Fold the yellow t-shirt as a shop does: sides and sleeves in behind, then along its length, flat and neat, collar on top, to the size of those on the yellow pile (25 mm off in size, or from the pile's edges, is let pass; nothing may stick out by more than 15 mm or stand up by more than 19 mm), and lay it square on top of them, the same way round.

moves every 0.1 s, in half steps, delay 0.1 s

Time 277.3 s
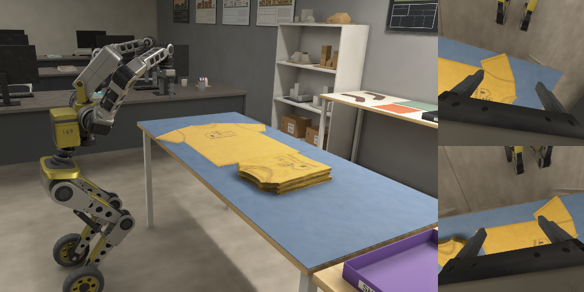C519 R438589688500600500449500586110e404559629 L407585754500600500449500586110e339552764

hold
R500496500 L500496500
R500486500e500486500 L500486500e500486500
R500474500e500472500 L500474500e500472500
R500462500e500462500 L500462500e500462500
R500452500e500458502 L500454500e502460498
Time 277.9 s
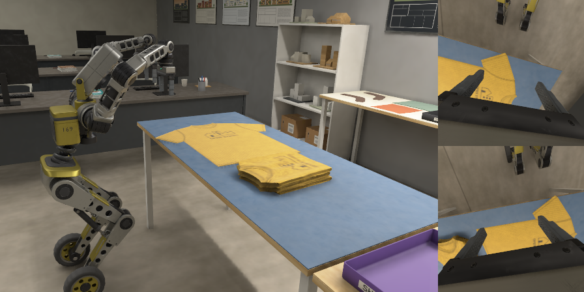C519 R438584688500600500449500586110e403556630 L407580754500600500449500586110e339549763

R500450500e500456504 L500450500e504460498
R500456500e500458502 L500456500e502460500
R500460500e500458500 L500460500e500460500
R500460500e500460500 L500460500e500460500
R500460500e500460500 L500458500e500460500
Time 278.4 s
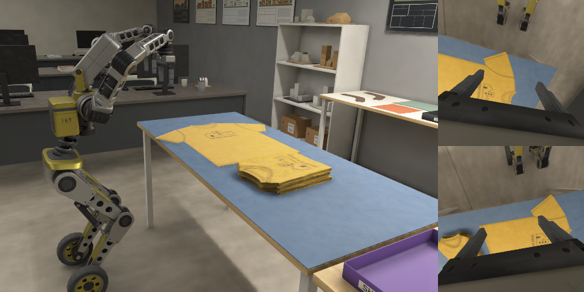C519 R438572688500600500449500586110e403544630 L407568754500600500449500586110e340538763

R500460500e500460500 L500460500e500460500
R500460500e500460500 L500462500e500460500
R500462500e500460500 L500462500e500460500
R500460500e500460500 L500460500e500460500
R500462500e500460500 L500462500e500460500
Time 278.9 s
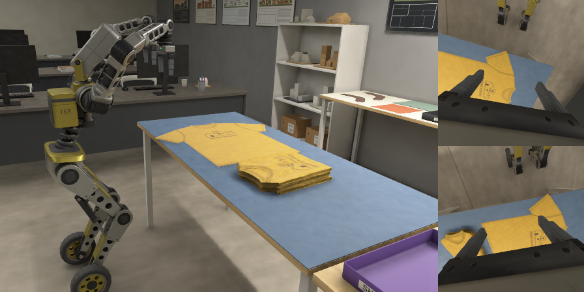C519 R438561688500600500449500586110e403533630 L407557754500600500449500586110e340527763

R500462500e500460500 L500462500e500460500
R500462500e500462498 L500462500e500460500
R500470500e502464496 L500470500e496458502
R500484500e503474494 L500484500e496470504
hold
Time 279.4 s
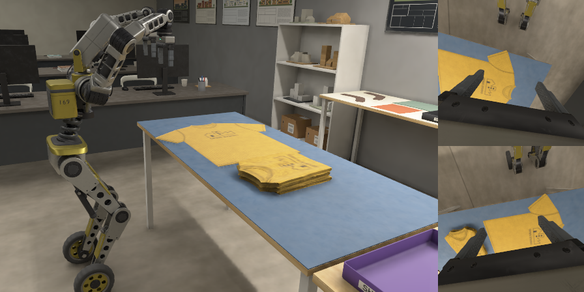C519 R438551688500600500449500586110e403522630 L407548754500600500449500586110e339516763

hold
hold
hold
hold
B500500498
B500500492
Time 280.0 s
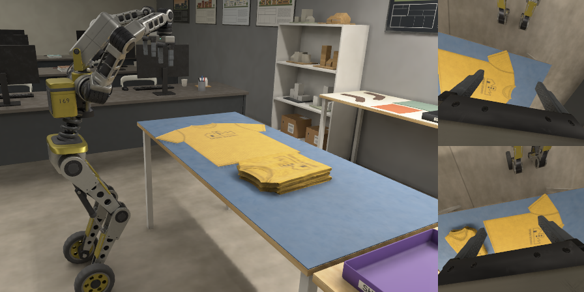C519 R438551688500600500449500586110e404521629 L407547754500600500449500586110e339514764

B500500483
B500500473
R500500498 L500498498 B500500463
B500500454
L500500498 B500500446
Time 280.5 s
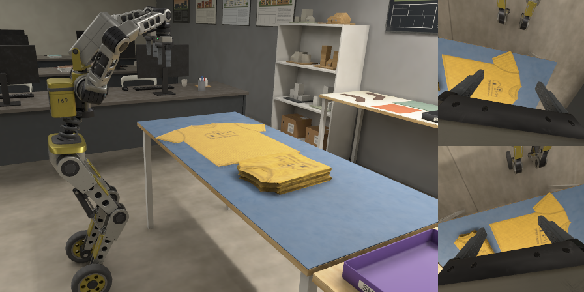C519 R437551677500600500458500591110e398521623 L412547746500600500457500590110e344514762

B500500440
R498500498 L500500498 B500500434
B500500429
L500500498 B500500424
B500500421
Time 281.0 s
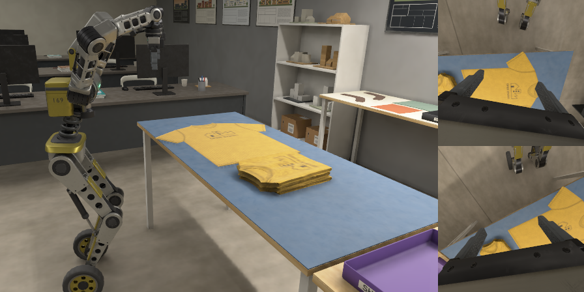C519 R429551650500600500481500598110e379521608 L422547723500600500481500598110e360514756

B500500420
B500500420
R500498500 B500500421
B500500423
B500500427
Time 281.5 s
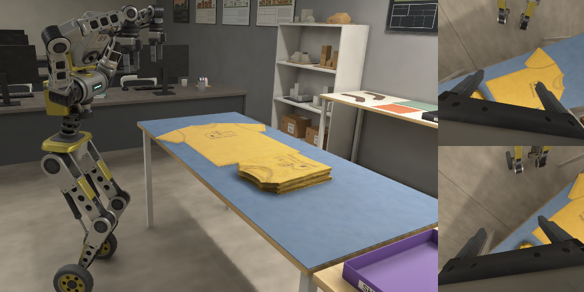C519 R411551621500600500512500599110e351521596 L427547692500600500511500599110e377514742

B500500431
B500500437
B500500443
B500500451
B500500459
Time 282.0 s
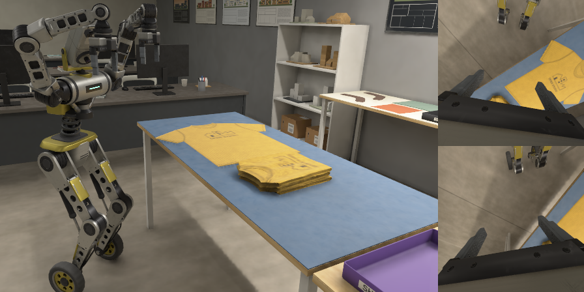C519 R390551602500600500535500594110e325521593 L423547668500600500535500594110e387514728

R502500502 L502500502 B500500468
B500500477
B500500487
R502500500 L500500502 B502500496
B511500500
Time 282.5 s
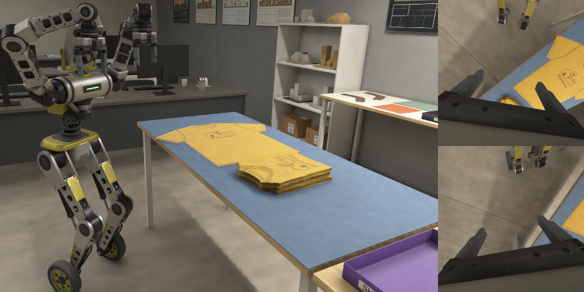C519 R382551597500600500544500590110e314521594 L420547659500600500544500590110e391514721

L502500500 B524500500
B537500500
B548500499
B557500499
B561500499
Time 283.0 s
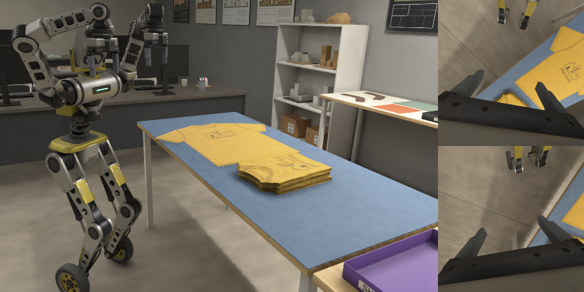C519 R398551589500600500544500590110e328521587 L436547651500600500544500590110e404514715

B561500499
B557500499
B550500499
B541500500
B529500500
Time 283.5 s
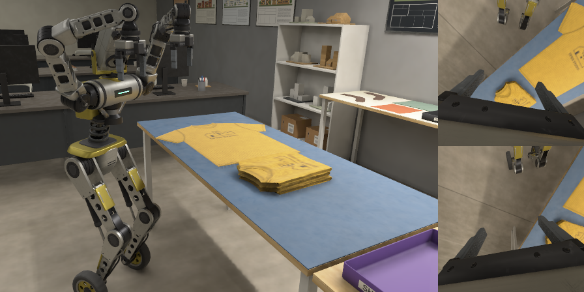C519 R426551575500600500544500590110e356521573 L464548637500600500544500590110e433514701

B516500500
B504500502
B499500509
B498500519
B500500530
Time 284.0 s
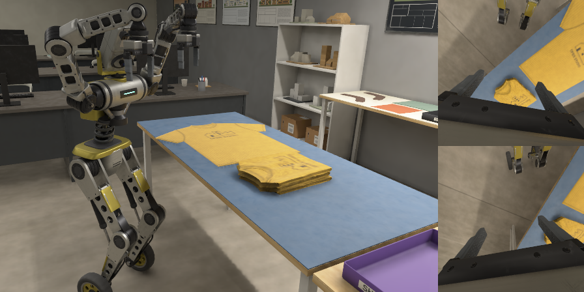C519 R432551574500600500543500590110e364521569 L470547636500600500542500591110e440514698

R504502500 B501500539
L502500502 B501500548
R502500502 B500500556
B500500563
B500500568
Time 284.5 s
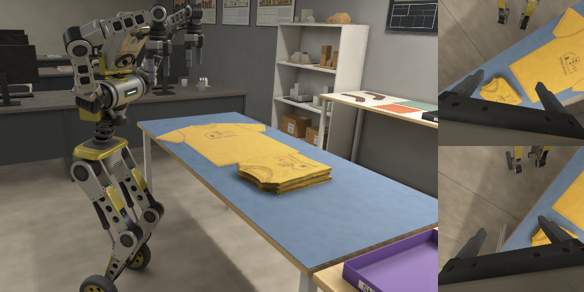C519 R449551585500600500526500597110e381521569 L474547654500600500526500597110e435514708

B500500573
L500500502 B500500577
B500500579
B500500579
B500500578
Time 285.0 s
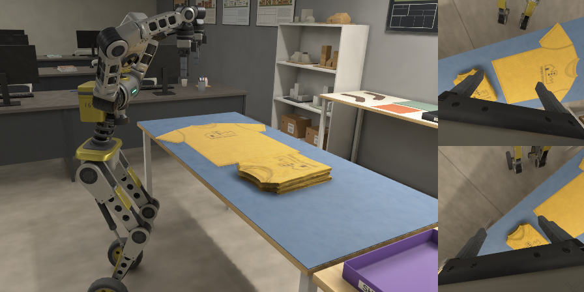C519 R470551610500600500497500600110e409521575 L475547683500600500497500600110e422514723

B500500577
B500500573
B500500568
B500500562
L500500498 B500500556
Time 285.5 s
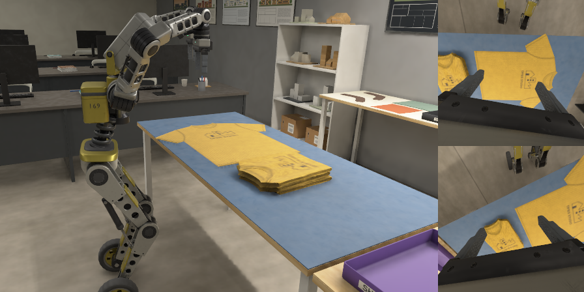C519 R483551639500600500470500595110e434521588 L468547710500600500470500595110e405514734

B500500548
B500500539
B500500529
R500500498 B500500520
L500500498 B500500510
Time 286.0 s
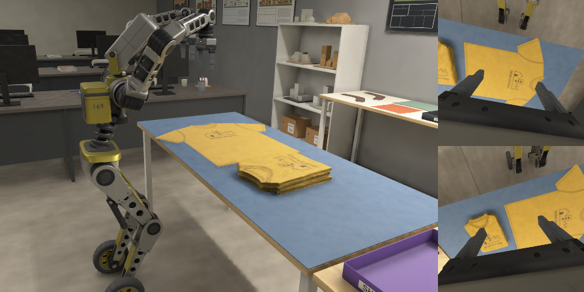C519 R486551656500600500456500590110e447521600 L460547724500600500455500589110e394514739

R500500498
hold
hold
L502500500
hold
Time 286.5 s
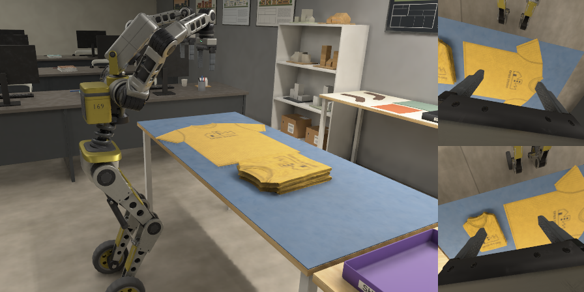C519 R487551656500600500455500589110e448521601 L460547724500600500454500589110e393514739

L500500500
hold
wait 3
L500502502500498500500
L502504504500494500500
L503506506500488500500
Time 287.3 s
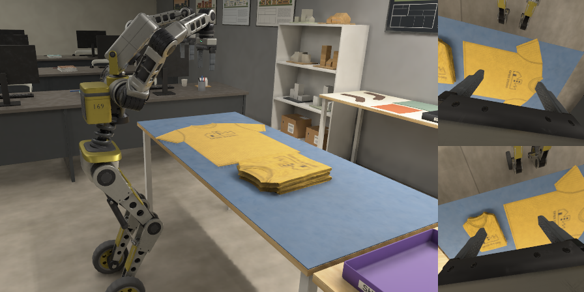C519 R487551656500600500455500589110e448521601 L460548725500600500453500589110e393514739

L503508510498484502500e505506513
L505510513498480502500e506508519
L506512517500476502500e506508519
L506514517500472502500e506508519
L506516519498468502500e504508521
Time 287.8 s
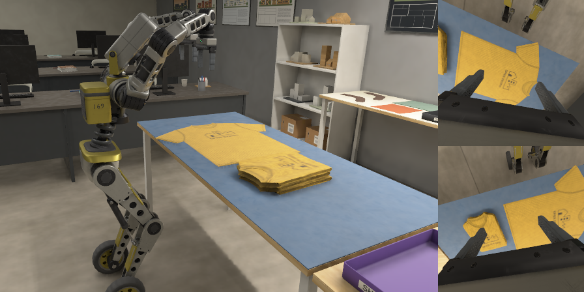C519 R487551656500600500455500589110e448521601 L461550728499600499438500578110e394516742

L506518523498464502500e504510523
L505522525500462502500e505512527
L507524527500458502500e507514529
L509526529498454504500e509516529
L509528531498450504500e509518531
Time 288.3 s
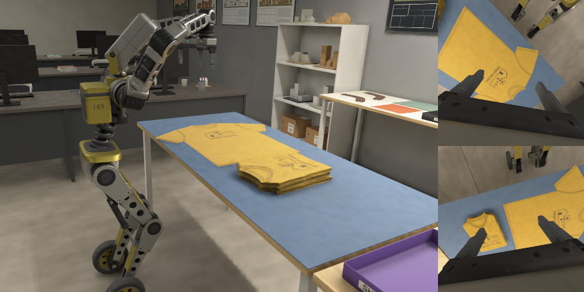C519 R487551656500600500455500589110e448521601 L463556735497600497414499550110e396519749

L507530531500448504500e506518535
L507532533500444504500e506520535
L508534535500440504500e506524535
L506538537500438504500e504526537
L506540537502436504500e504526539
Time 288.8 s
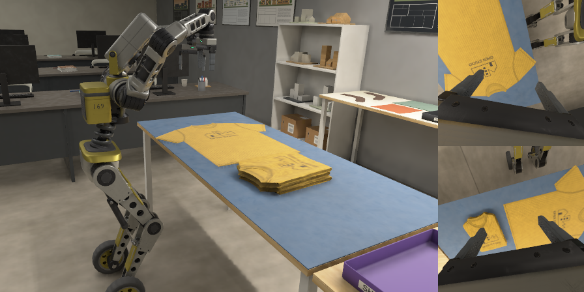C519 R487551656500600500455500589110e448521600 L465565744496600494400496500110e398524758

L506540539502434504500e504528539
L506542539502434504500e502530538
L504544539502430504500e502534538
L502546538499428506500e500534538
L502546540499428506500e498534536
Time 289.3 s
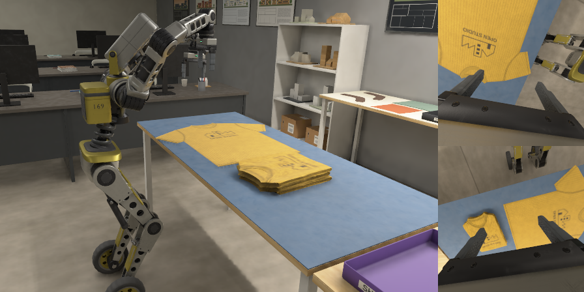C519 R487551656500600500455500589110e448521601 L466577754496600493421492440110e398532768

L500546542501426506500e496536536
L498548540503426506500e494538536
L498550540504426504500e492538535
L498550540502424504500e490538533
L494550542501424506500e493538531
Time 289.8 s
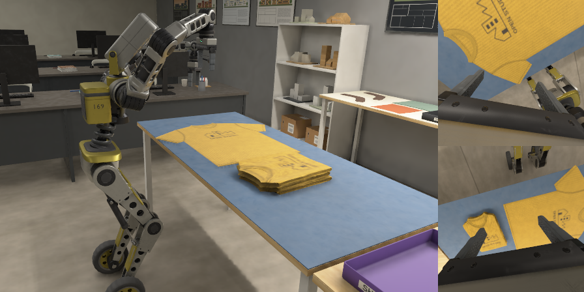C519 R487551656500600500455500589110e448521601 L466590766496600491479491403110e397542778

L494548540503426506500e491538529
L492548539504426504500e487538529
L490548539504426504500e483538528
L488546539504428504500e483536526
L488544537504430504500e484534522
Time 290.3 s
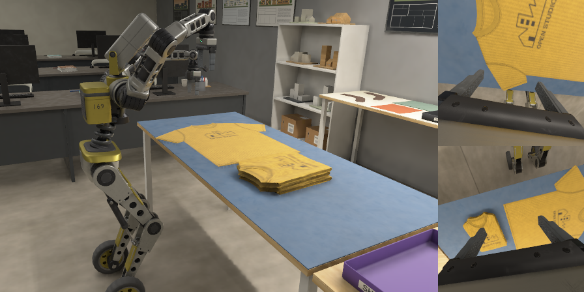C519 R487551656500600500455500589110e448521601 L464603777497600491548494412110e394553786

L486542535504430504500e482534520
L486542535504432502500e482532520
L484540535504436502500e480528518
L484538533502438502500e482528516
L485536531502442502500e482528514
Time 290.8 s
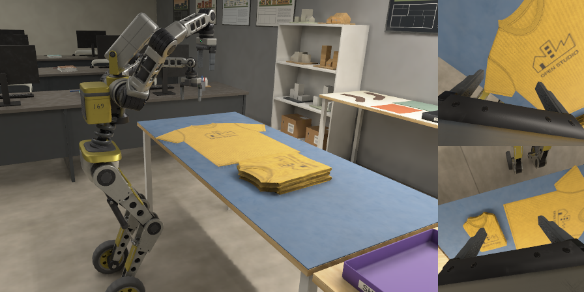C519 R487551656500600500455500589110e448521601 L460615786499600494591498458110e389562792

L485532529504446502500e483526512
L483530526504448502500e481526512
L483528524504450502500e483522510
L483528524504454502500e483518508
L486524523504460500500e485514506
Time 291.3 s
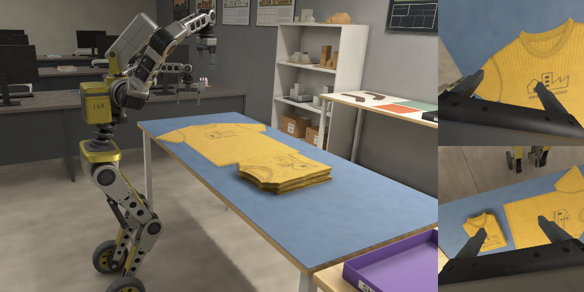C519 R487551657500600500455500589110e448521600 L455623794500600497600501507110e384569796

L486520519502464500500e485514506
L488516517502468500500e485516506
L488516515502472500500
L491514513502476500500
L493512511502480500500
